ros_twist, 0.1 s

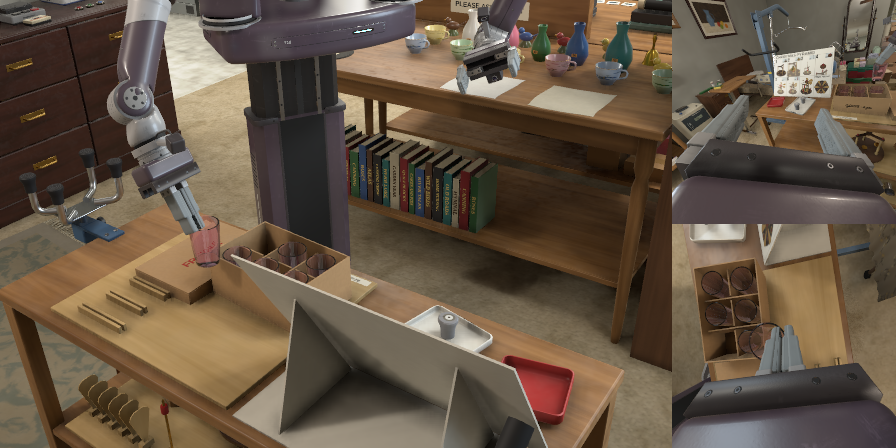R 478 -388 192, 42 24 -87, 51 -86 0, 5. L 349 251 303, 83 -56 -7, -54 -76 -37, 94. Base. Camera 1592 -537 796, -82 30 -49, 37 93 -5

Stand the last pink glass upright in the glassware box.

right_twist: {linear: {x: -0.063, y: 0.115, z: 0.090}, angular: {x: 0.01, y: 0.00, z: -0.06}}
right_gripper: {position: 0.003}
left_twist: {linear: {x: 0.000, y: 0.000, z: 0.000}, angular: {x: 0.00, y: 0.00, z: 0.00}}
left_gripper: {position: 0.094}
cmd_vel: {linear: {x: 0.000, y: 0.000}, angular: {z: 0.00}}
